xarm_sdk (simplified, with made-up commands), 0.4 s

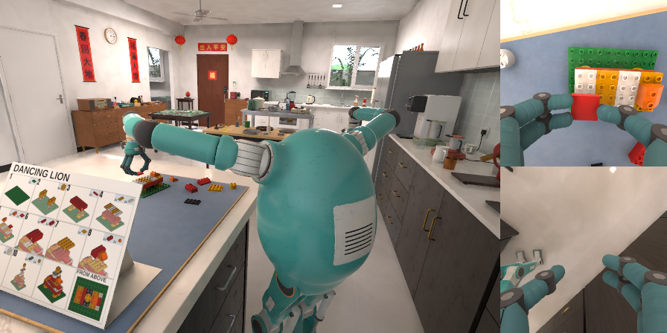R 363 -661 121, -1 -1 -100, -4 -100 1, 45, tips 0 -32 146, 12 30 146, -12 31 147. L 541 491 101, -1 0 -100, 50 -86 0, 25, tips 0 23 130, 12 -19 131, -12 -19 131. Base. Camera -629 620 502, 82 -49 -31, -50 -86 4
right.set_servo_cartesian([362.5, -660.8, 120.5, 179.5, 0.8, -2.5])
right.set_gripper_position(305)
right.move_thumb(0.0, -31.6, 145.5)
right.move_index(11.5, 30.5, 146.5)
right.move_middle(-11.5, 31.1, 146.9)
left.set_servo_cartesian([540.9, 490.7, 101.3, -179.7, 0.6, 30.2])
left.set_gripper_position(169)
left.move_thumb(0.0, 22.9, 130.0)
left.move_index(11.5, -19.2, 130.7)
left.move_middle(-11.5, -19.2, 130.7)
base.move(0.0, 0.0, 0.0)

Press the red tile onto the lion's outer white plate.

right.set_servo_cartesian([362.4, -660.9, 120.5, 179.5, 0.8, -2.5])
right.set_gripper_position(303)
right.move_thumb(0.0, -31.5, 145.6)
right.move_index(11.5, 30.1, 146.4)
right.move_middle(-11.5, 31.4, 146.7)
left.set_servo_cartesian([544.6, 496.5, 99.6, -179.5, 0.2, 30.2])
left.set_gripper_position(71)
left.move_thumb(0.0, 17.1, 127.3)
left.move_index(11.5, -14.3, 128.5)
left.move_middle(-11.5, -14.3, 128.5)
